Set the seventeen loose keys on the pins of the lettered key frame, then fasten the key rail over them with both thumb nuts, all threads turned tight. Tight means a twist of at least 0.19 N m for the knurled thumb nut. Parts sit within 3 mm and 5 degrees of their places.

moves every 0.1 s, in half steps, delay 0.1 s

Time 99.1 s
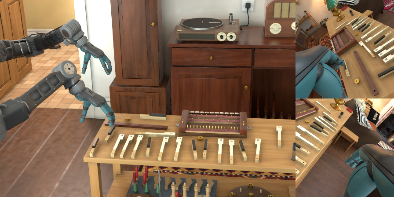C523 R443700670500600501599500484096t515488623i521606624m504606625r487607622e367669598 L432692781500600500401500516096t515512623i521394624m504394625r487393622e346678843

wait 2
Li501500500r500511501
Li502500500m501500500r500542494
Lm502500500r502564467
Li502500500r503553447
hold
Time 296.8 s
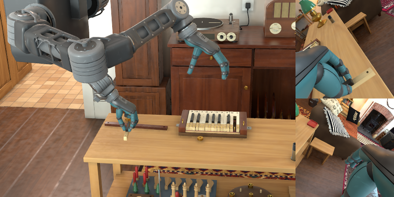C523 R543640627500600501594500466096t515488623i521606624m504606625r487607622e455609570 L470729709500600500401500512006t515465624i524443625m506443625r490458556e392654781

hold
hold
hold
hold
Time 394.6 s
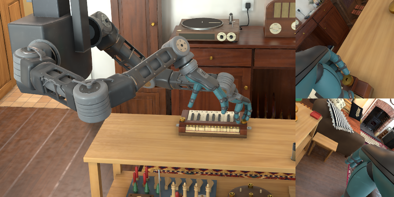C523 R542671627500600501594500466096t515488623i521606624m504606625r487607622e454639570 L592738737500600501426501433033t514477624i524427625m504429624r490460566e492691763

L532502457496494499500i500505500m503501501
L542502482494496498500i500503500
L550502514494496498500i499499500m506501502
L535500524495496497500i500498500
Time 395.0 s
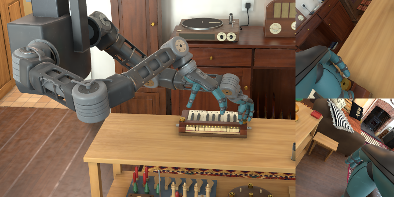C523 R541671627500600501594500466096t515488623i521606624m504606625r487607622e454639570 L597738737500600501430500428029t514477624i524433625m505432624r490460566e496688756

L493498540498494499500i500497500m501499500
L462502542498492499500
L459504528500492500500t498499500i499500500m499501499
L474508497502492501500t493498500i500501500m499501500
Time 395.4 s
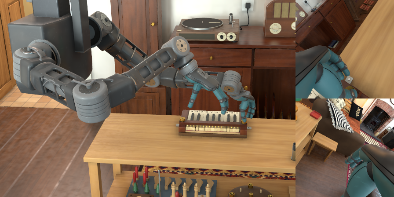C523 R542670626500600501594500466096t515488623i521606624m504606625r487607622e454639570 L597737742501600499434499425033t522478625i524430625m507430625r490460566e496688759

L489510472502492501500t493498500
L496510470t493500500
Lt496505501
L497506495
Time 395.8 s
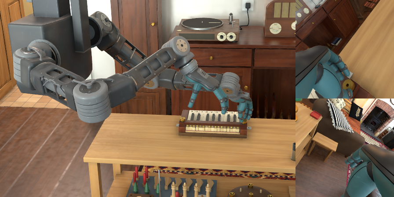C523 R542670626500600501594500466096t515488623i521606624m504606625r487607622e454639570 L595738739501600499438500422027t513473624i524431625m506431625r490460566e495689757

Lt502502500
Lt503494500i500505500m500505500
L499502496i500510500
L497506495500498500500t501495500i500505500m500505500
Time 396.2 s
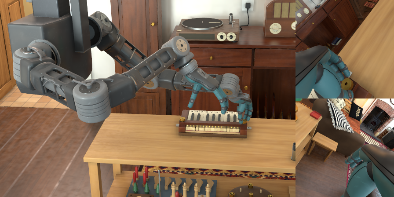C523 R542670626500600501594500466096t515488623i521606624m504606625r487607622e454639570 L595738739501600500438500422025t514473624i524433625m506433625r490460566e495689757

Lt500496500m500501500
Lt501493498i499504499m500504499
Lt503476491i497513496m499512495r500499498
Lt505463481i496522492m499520490r500500497
Lt506460478i496524490m499523488
